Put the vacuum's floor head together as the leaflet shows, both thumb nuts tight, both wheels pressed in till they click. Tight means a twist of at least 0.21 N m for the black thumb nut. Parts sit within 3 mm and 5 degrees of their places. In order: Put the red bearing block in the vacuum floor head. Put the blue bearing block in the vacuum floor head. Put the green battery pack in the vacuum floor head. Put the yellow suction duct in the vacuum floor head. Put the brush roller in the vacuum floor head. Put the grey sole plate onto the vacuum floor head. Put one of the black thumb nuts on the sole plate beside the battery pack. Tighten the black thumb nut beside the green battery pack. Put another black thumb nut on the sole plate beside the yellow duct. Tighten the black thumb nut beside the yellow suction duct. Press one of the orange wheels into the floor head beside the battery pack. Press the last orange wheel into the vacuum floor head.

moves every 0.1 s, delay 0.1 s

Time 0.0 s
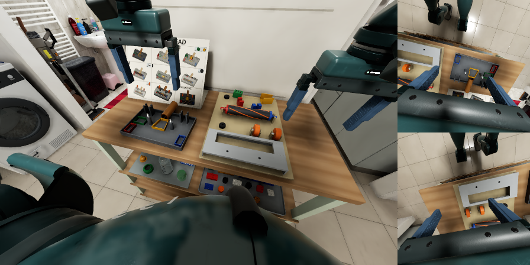C547 R563550305500600499403500526110e618507256 L473538325501600500403501526110e402497301 E515547

hold
R500497500 L500497500
R500490500e500491500 L500490500e500491500
R500481500e500482500 L500481500e500482500
R500476500e500476500 L500476500e500476500
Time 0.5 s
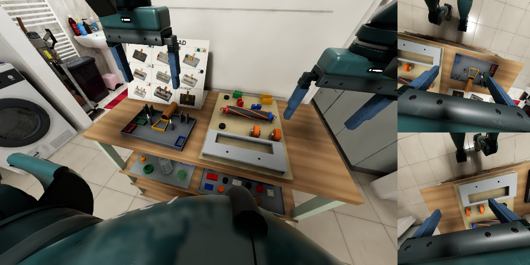C547 R563549305500600499403500526110e618508256 L473537325501600500403501526110e402498301 E515547

R500476500e500476500 L500476500e500476500
R500478500e500477500 L500478500e500477500
R500485500e500482500 L500485500e499482500
hold
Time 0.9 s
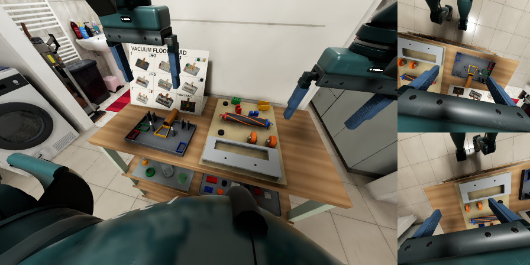C547 R563550305500600499403500526110e618506256 L473537325501600500403501526110e402497301 E515547

hold
hold
R500499500
hold
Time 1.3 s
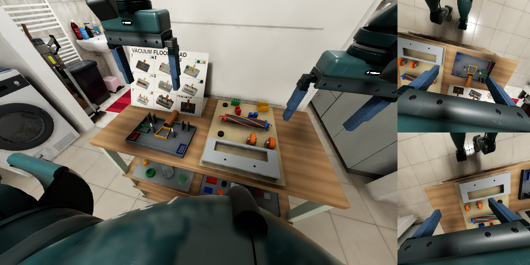C547 R563550305500600499403500526110e618507256 L473538325501600500403501526110e402497301 E515547

B500500501
B501502508
B502504520
B504506534
B505509546
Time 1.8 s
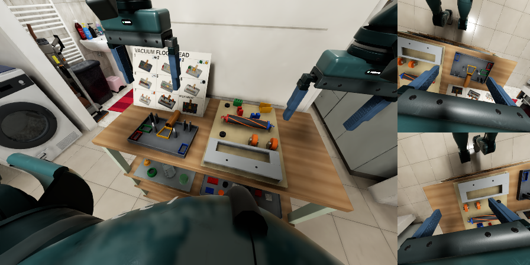C547 R563550305500600499403500526110e618507256 L473538325501600500403500526110e402497301 E515547

B506511556
B507513565
B508514572
B508515577
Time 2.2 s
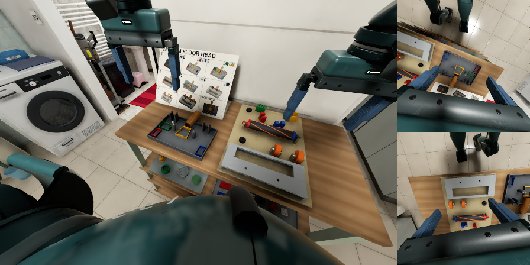C547 R563550305500600499403500526110e618507256 L473538326501600500403501526110e402497301 E515547

B508516580
B508516580
B508515578
B507514574
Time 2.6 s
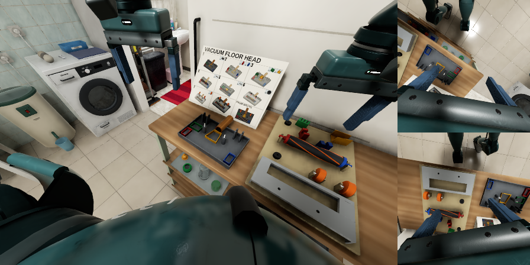C547 R563550305500600499403500526110e617506260 L473538325501600500403501526110e400497299 E515547

B507513568
B506512560
B505510550
B504507538
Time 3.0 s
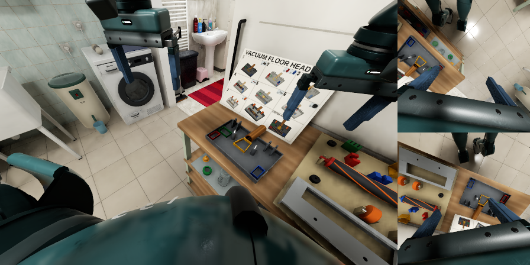C547 R563550305500600499403500526110e618506256 L473538325501600500403501526110e402497301 E515547

B503505526
B502502513
hold
hold
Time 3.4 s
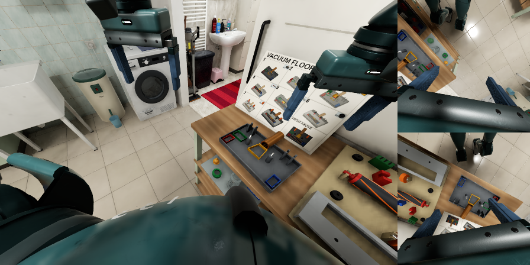C547 R563550305500600499403500526110e618506256 L473538325501600500403501526110e402497301 E515547

hold
hold
hold
hold
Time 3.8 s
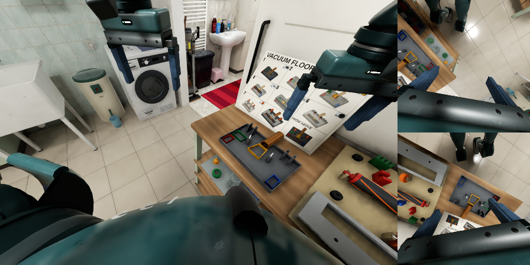C547 R563550305500600499403500526110e618507256 L473538325501600500403501526110e402497301 E515547

hold
E489500
E464501
E429502
E396504
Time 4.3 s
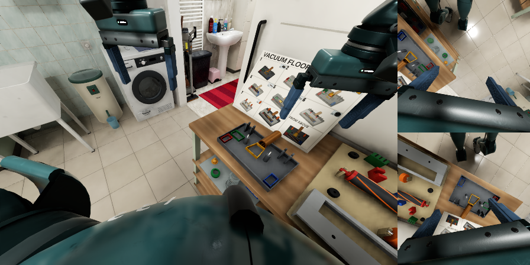C547 R560550308500600499402500522110e617507261 L469538324501600500402501522110e400497297 E513547

E374504
E367505
E376504
E400503
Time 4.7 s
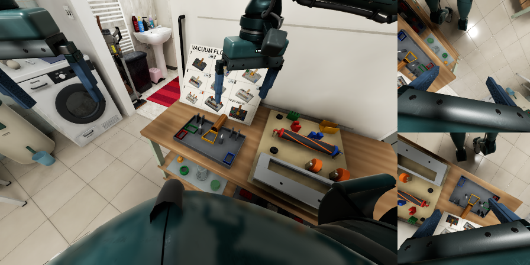C548 R519550327500600499403500475110e591506311 L430537301500600501403501475110e381497245 E486548

E436502
hold
hold
hold
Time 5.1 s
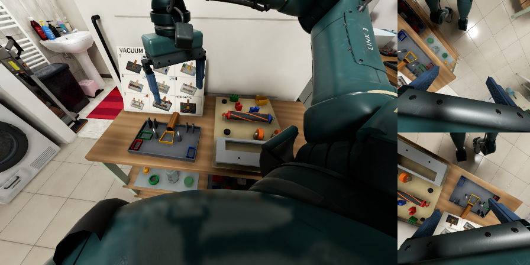C548 R486550328501600499417500444110e559506337 L411537273500600501417501444110e383497204 E466548

hold
hold
hold
R504503504500503500500
R509506509500508500494
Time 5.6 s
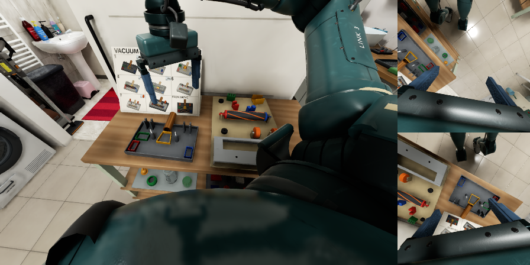C548 R485550328501600499418500443110e558506338 L410537272500600501418501443110e384497203 E466549

R517512517500515500500
R524517524500521500487
R532523532500527500500
R536527537500531500493e535520494
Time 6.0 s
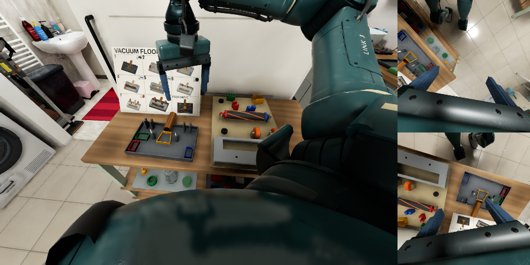C548 R492555336500600499407500464097e565510338 L410537272500600501418501443110e384497203 E466549

R539528539500534500500e535519491
R539527539501534500494
R539528539501534500500
R539529540500534500493
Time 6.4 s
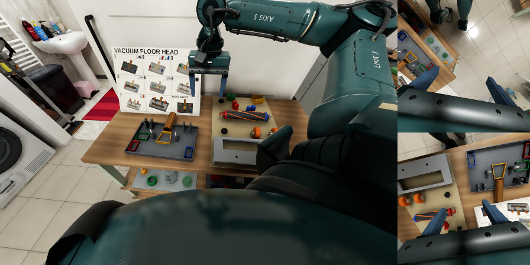C548 R508567352500600499401500512083e579518335 L410537272500600501418501443110e384497203 E466549

R539528540500534500500
R539527540501534500493
R539528539501534499500
R539528539500534500493e511508493
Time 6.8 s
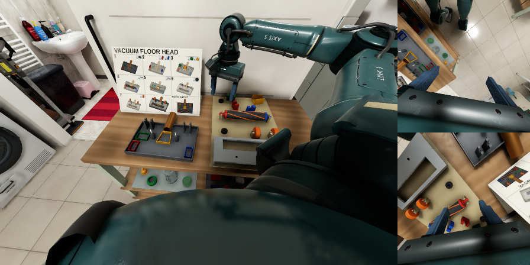C548 R524579369500600500419500558069e588527331 L410537272500600501418501443110e384497203 E466549

R539528539500534500500
R538527538501533500495
R534525534501530500500
R528520529501525500500
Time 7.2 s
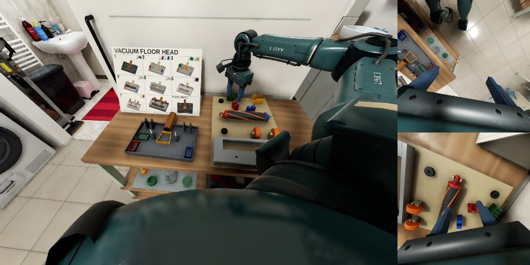C548 R540590385500600499455500589057e591530330 L410537272500600501418501443110e384497202 E466549

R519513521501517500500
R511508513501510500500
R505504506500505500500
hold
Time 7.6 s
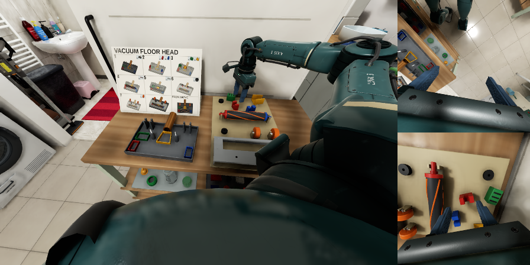C548 R548596392500600500477500597057e590532331 L410537272500600501418501443110e384497203 E466549

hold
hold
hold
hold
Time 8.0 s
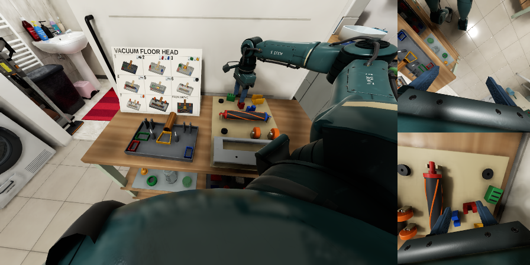C548 R548596392500600500477500597057e590532331 L410537272500600501418501443110e384497203 E466549

hold
R501503501
R501508503
R502516505500501500500
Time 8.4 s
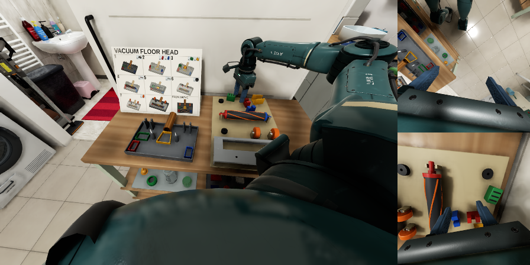C548 R548597393500600500477500597057e590532331 L410537272500600501418501443110e384497203 E466549

R503521506
R502522505
R501520503
R500516501
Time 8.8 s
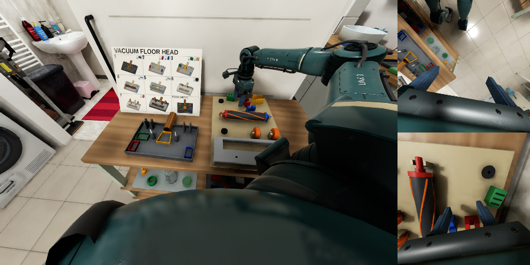C548 R549605395500600500478500598057e588533332 L410537272500600501418501443110e384497203 E466549

R501511500
R500506500
R500502500
hold
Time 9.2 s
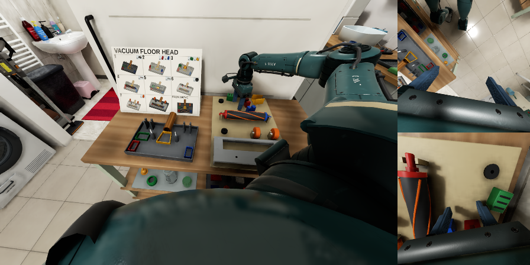C548 R549609395500600500478500598057e587535333 L410537272500600501418501443110e384497203 E466549

R500500500500500500473
hold
hold
hold
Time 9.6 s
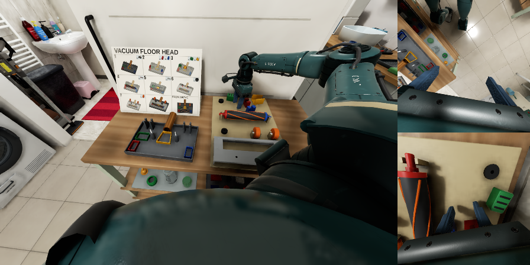C548 R549609395500600500478500598039e587535333 L410537272500600501418501443110e384497203 E466549

hold
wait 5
R500500500500500500505
hold
hold
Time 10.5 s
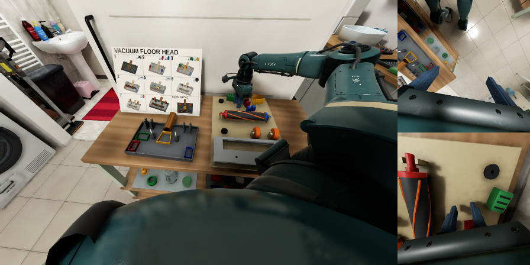C548 R549609395500600500478500598033e587535333 L410537272500600501418501443110e384497203 E466549

hold
R500500500500500500513
hold
hold
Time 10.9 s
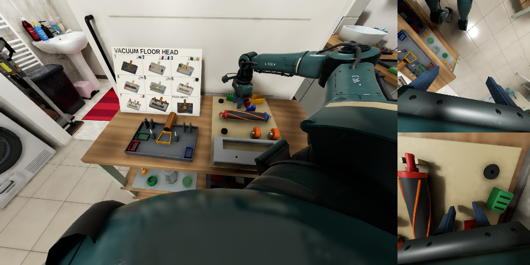C548 R549609395500600500478500598044e587535333 L410537272500600501418501443110e384497203 E466549

hold
R500497500500500500508
R500491500
R500483500
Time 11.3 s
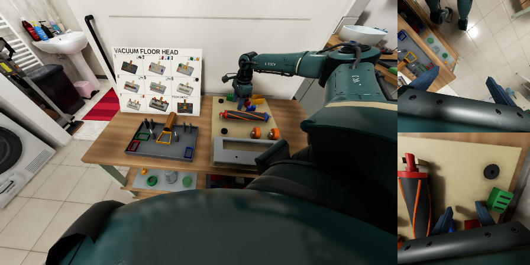C548 R549609395500600500478500598056e587535333 L410537272500600501418501443110e384497203 E466549

R500476500e503492497
R500476500e502492498
R500481500e501494499
R501489500
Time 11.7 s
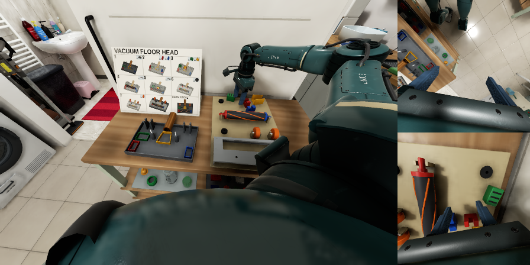C548 R549600395500600500478500598056e588532332 L410537272500600501418501443110e384497203 E466549

R500495500
hold
hold
hold
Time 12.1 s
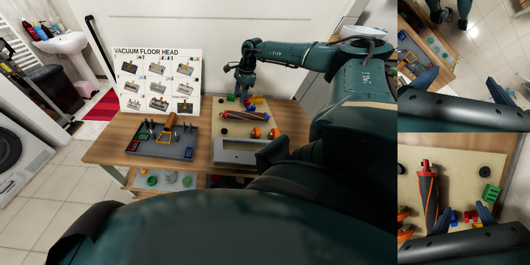C548 R549597395500600500478500598056e588532332 L410537272500600501418501443110e384497203 E466549

hold
R501495500
R503490501500501500500
R513487505500503500500
R524489509500506500500
R531499511500507500500
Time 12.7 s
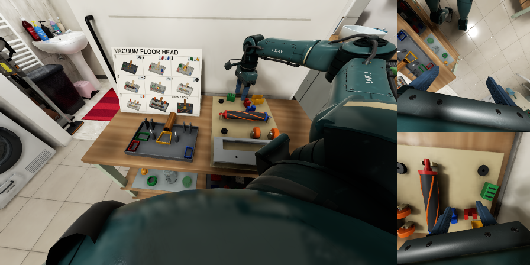C548 R551594396500600500480500598056e589531331 L410537272500600501418501443110e384497203 E466549

R531509511500507500500
R523513508500505500500
R513511505
R505506502
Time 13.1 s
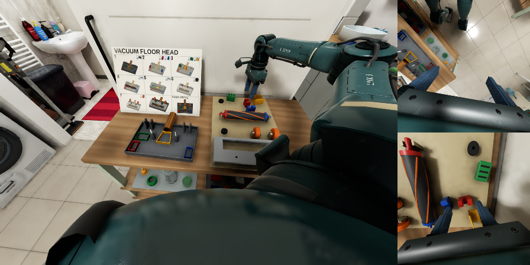C548 R563596400499600500489500599056e590533331 L410537272500600501418501443110e384497202 E466549

hold
hold
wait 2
R500504500500501500500
R500508500
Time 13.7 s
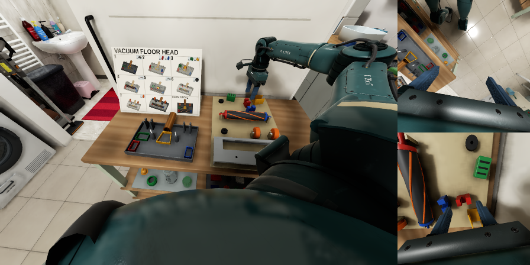C548 R564597401500600500489500599056e590533331 L410537272500600501418501443110e384497203 E466549

R500514500500501500500
R499518501500501500500
R499519500
R499518500
